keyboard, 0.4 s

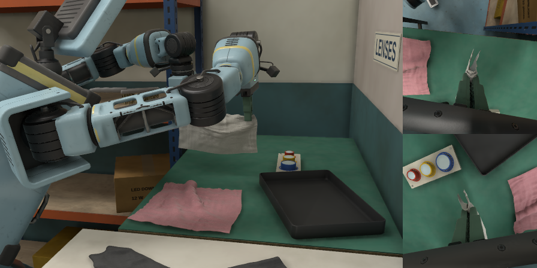R 132 255 1194, 7 100 4, -33 6 -94, 3. L -53 256 1255, 4 100 5, 34 -7 94, 3. Base. Camera 1245, -1 25 97, 100 2 0

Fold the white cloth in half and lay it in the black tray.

R> z2 B 33 13 -10.8
